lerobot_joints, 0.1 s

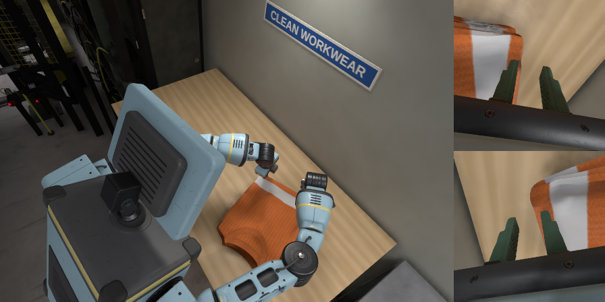R joints 114 22 -95 53 -96 65 -66, 733 -206 111, 36 6 -93, -92 -13 -36, 30. L joints 117 -6 -105 41 83 -70 -29, 692 -5 111, 36 6 -93, 92 14 36, 30. Torso joints 415. Base. Camera 71 -370 1104, 44 45 -78, 74 -67 3
{"right_j1.pos": 113.6, "right_j2.pos": 22.0, "right_j3.pos": -94.5, "right_j4.pos": 52.5, "right_j5.pos": -96.3, "right_j6.pos": 64.8, "right_j7.pos": -65.7, "right_grip.pos": 28, "left_j1.pos": 116.8, "left_j2.pos": -6.5, "left_j3.pos": -104.6, "left_j4.pos": 41.5, "left_j5.pos": 83.2, "left_j6.pos": -70.0, "left_j7.pos": -29.5, "left_grip.pos": 27, "t1.pos": 415.4, "forward.pos": 0.0, "left.pos": 0.0, "turn_left.pos": 0.0}

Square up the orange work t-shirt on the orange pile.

{"right_j1.pos": 115.5, "right_j2.pos": 23.5, "right_j3.pos": -94.3, "right_j4.pos": 55.6, "right_j5.pos": -95.9, "right_j6.pos": 67.1, "right_j7.pos": -64.5, "right_grip.pos": 28, "left_j1.pos": 118.8, "left_j2.pos": -5.1, "left_j3.pos": -103.5, "left_j4.pos": 45.0, "left_j5.pos": 83.6, "left_j6.pos": -72.1, "left_j7.pos": -28.0, "left_grip.pos": 27, "t1.pos": 415.4, "forward.pos": 0.0, "left.pos": 0.1, "turn_left.pos": 0.0}
